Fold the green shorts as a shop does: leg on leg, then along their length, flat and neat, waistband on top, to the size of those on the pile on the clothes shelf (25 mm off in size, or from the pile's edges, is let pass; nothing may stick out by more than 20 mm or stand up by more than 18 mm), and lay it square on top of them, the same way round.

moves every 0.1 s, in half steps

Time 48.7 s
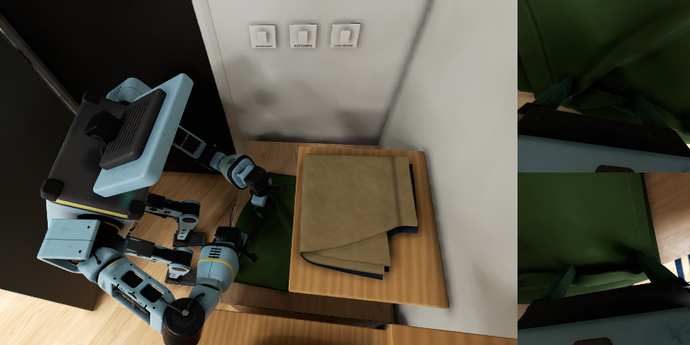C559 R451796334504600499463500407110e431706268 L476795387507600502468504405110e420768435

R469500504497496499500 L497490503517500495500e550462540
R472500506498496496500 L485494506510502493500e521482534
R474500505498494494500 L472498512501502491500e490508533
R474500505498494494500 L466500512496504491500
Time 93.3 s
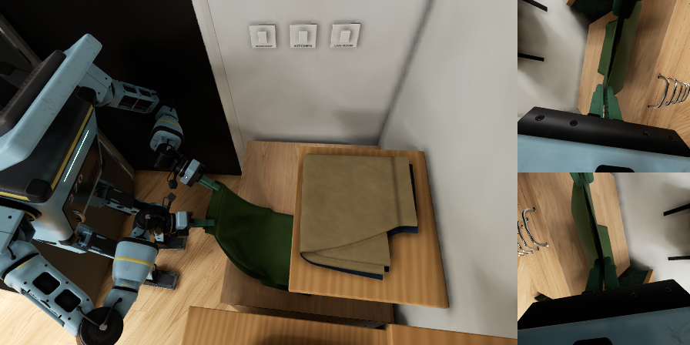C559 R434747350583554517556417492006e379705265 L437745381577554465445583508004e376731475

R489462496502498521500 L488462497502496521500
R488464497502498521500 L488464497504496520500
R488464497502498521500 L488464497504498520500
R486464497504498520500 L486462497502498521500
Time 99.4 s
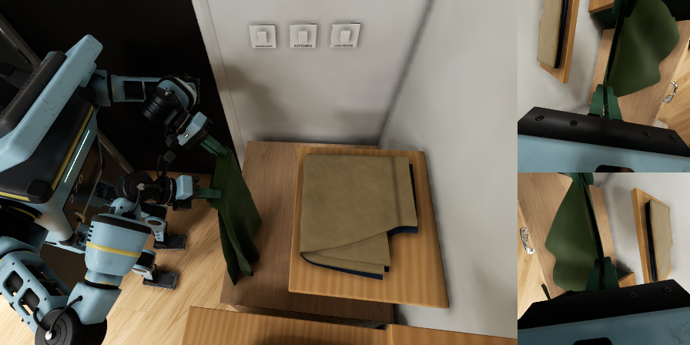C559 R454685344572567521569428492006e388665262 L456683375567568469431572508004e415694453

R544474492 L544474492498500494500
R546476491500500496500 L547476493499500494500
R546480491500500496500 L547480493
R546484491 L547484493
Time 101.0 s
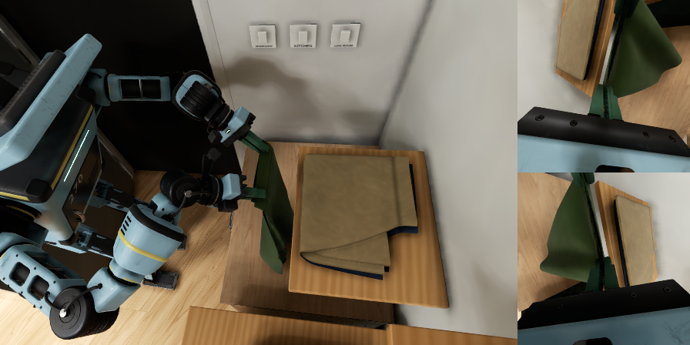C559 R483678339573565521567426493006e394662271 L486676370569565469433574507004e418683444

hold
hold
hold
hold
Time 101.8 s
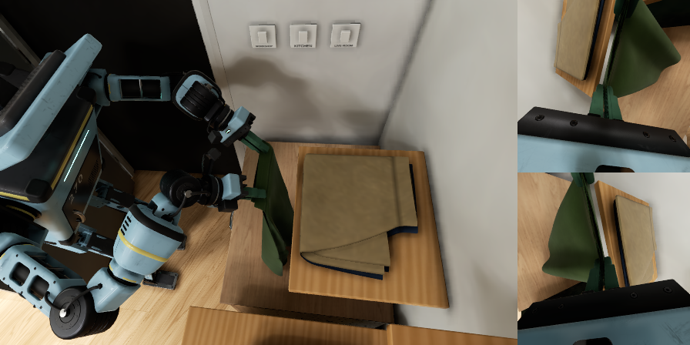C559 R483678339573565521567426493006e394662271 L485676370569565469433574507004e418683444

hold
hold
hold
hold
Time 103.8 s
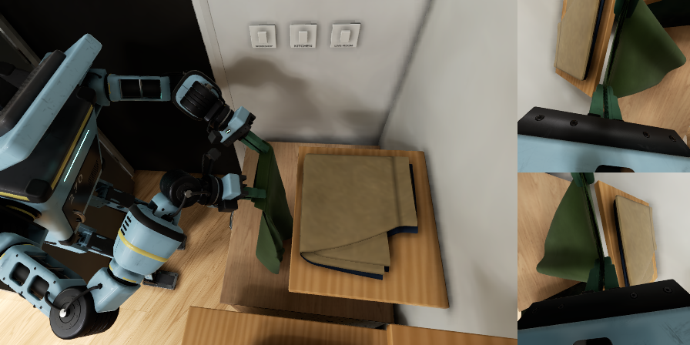C559 R483678339573565521567426493006e394662271 L485676370569565469433574507004e418683444

hold
hold
hold
hold
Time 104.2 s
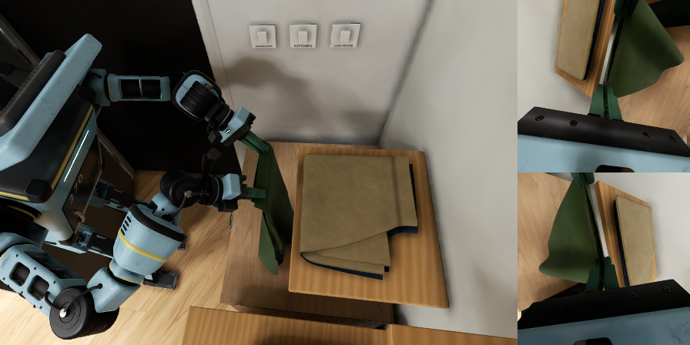C559 R483678339573565521567426493006e394662271 L485676370569565469433574507004e418683444

hold
hold
hold
hold
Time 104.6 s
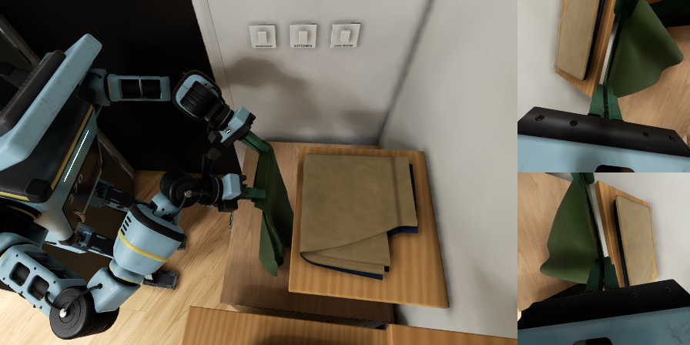C559 R483678339573565521567426493006e394662271 L485676370569565469433574507004e418683444

hold
hold
hold
hold
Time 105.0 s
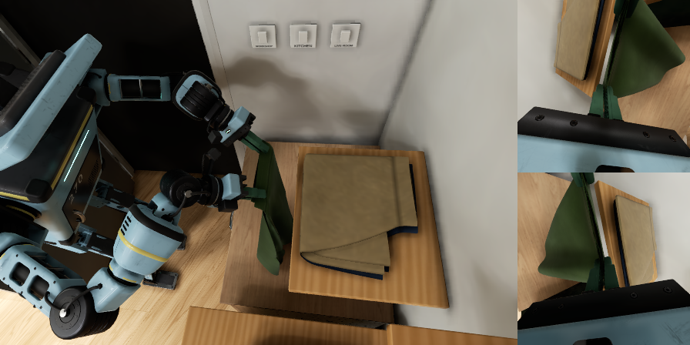C559 R483678339573565521567426493006e394662271 L485676370569565469433574507004e418683444

hold
hold
hold
hold
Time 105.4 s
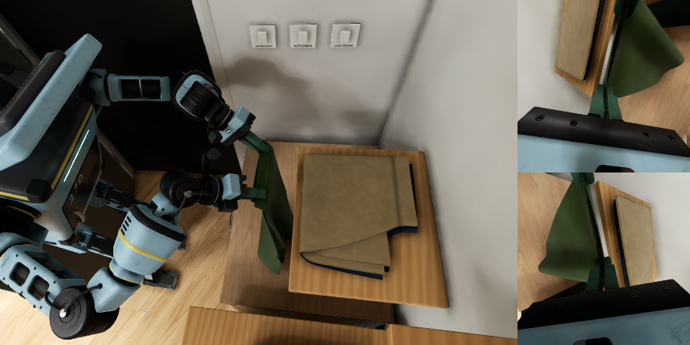C559 R483678339573565521567426493006e394662271 L485676370569565469433574507004e418683444

hold
hold
hold
hold
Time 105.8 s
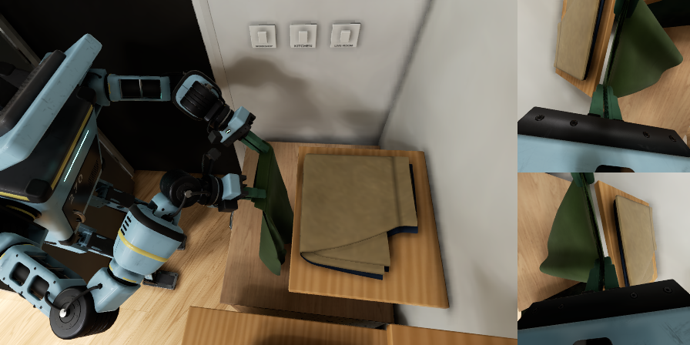C559 R483678339573565521567426493006e394662271 L485676370569565469433574507004e418683444

hold
hold
hold
hold
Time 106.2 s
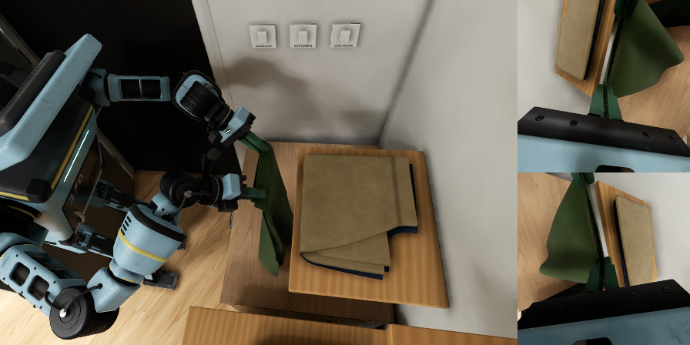C559 R483678339573565521567426493006e394662271 L485676370569565469433574507004e418683444

hold
hold
hold
hold
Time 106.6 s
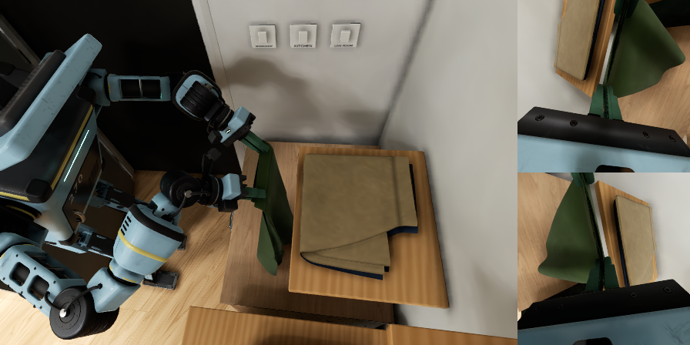C559 R483678339573565521567426493006e394662271 L485676370569565469433574507004e418683444

hold
hold
hold
hold
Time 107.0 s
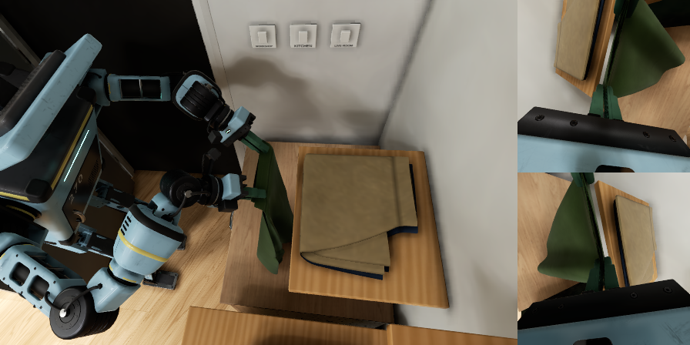C559 R483678339573565521567426493006e394662271 L485676370569565469433574507004e418683444

hold
hold
hold
hold
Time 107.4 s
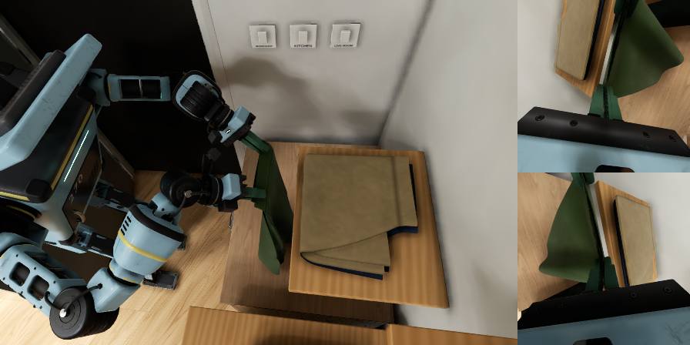C559 R483678339573565521567426493006e394662271 L485676370569565469433574507004e418683444

hold
hold
hold
hold
R506498498502500499500 L502498499504498498500
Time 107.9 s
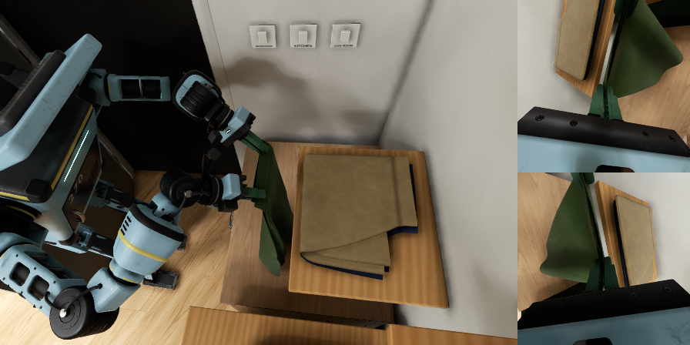C559 R483678339573565521567426493006e394662271 L485676370569565469433574507004e418683444

R509498496504500498500 L506494498506496499500
R510500493506500498500 L507494495508496499500
R508500494507498497500 L507494495507498497500
R508500494507498497500 L507492497506498498500
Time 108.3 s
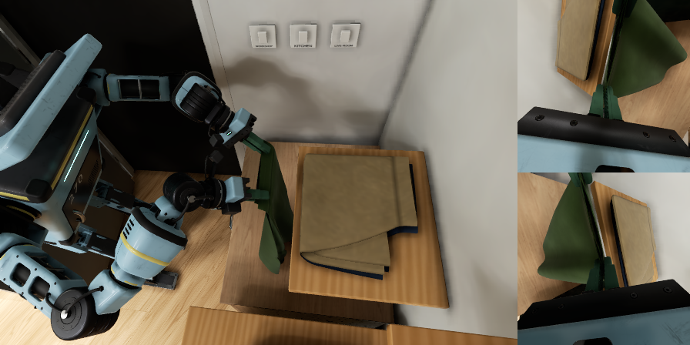C559 R485678338574563524567426490006e394664271 L487675369570566473434574510004e419681442

R507500497506498498500 L507492497506498499500
R509500496506498498500 L507494497506498499500
R508500494506498499500 L507494497507498497500
R508500494508500499500 L507494495507498497500
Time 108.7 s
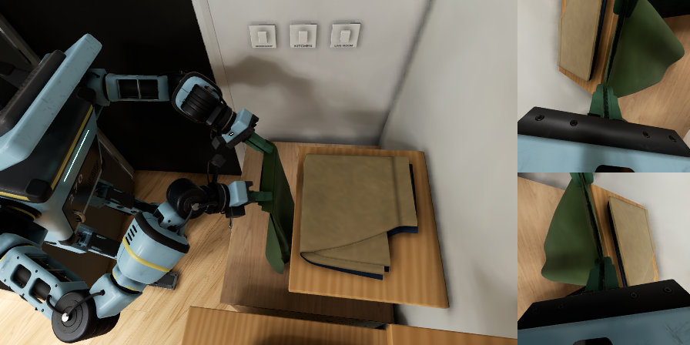C559 R487678337574561528566426488006e393665270 L489674368571567477434574512004e419678439

R508500494507500497500 L507492495506498499500
R509500496506498498500 L507492497506498499500
R509500496506498498500 L507492497507498497500
R507500497506498499500 L507494497507498497500
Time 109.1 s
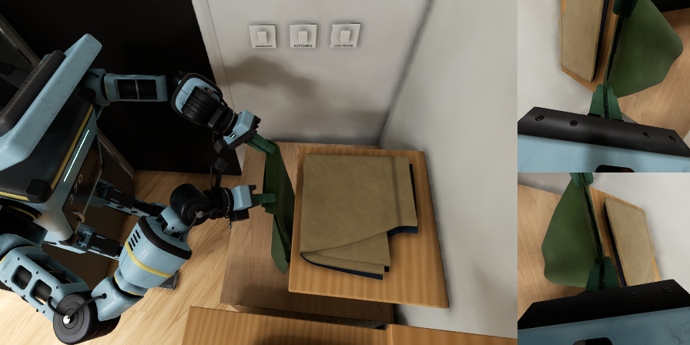C559 R489678337574559531565426485006e393667270 L490673367572567481434574515004e420675436

R507498497506500499500 L506494498506498499500
R505498496504500498500 L503494497
hold
hold
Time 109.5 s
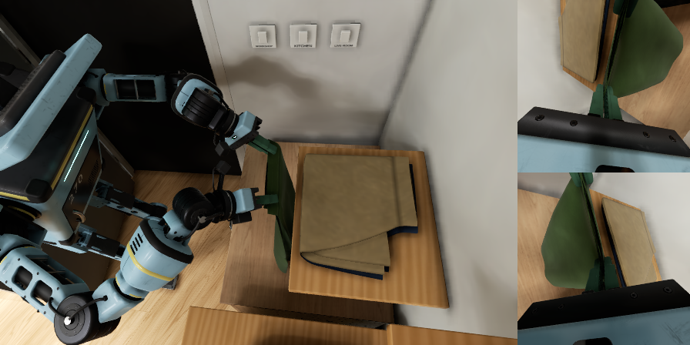C559 R490678336574558534565426483006e393668270 L491672366572568484434574517004e420673434

L499500503
hold
hold
hold
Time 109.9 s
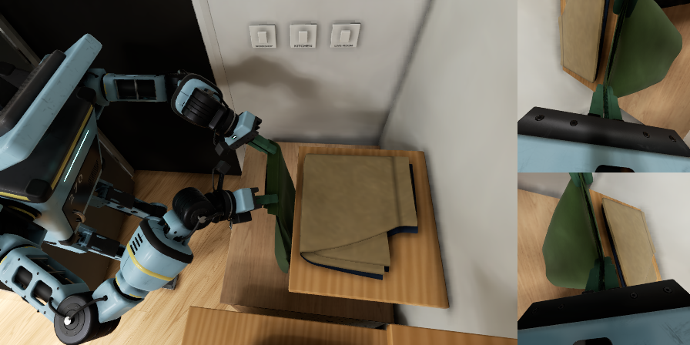C559 R490678336574558534565426483006e393668270 L491672366572567484435574516004e420673434

hold
hold
hold
hold
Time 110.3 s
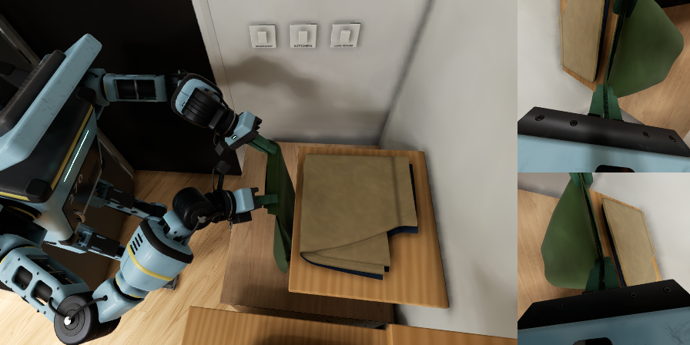C559 R490678336574558534565426483006e393668270 L491672366572567484435574516004e420673434

hold
hold
hold
hold
